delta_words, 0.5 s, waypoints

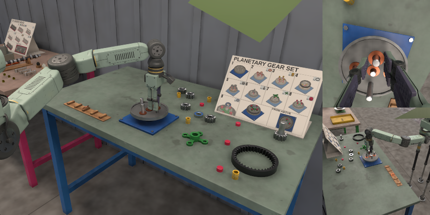R -20 509 1077, 0 100 1, -46 0 -89, 32. Base. Camera 600, 0 44 90, 100 -1 0

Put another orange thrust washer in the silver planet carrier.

R down 14 close 8
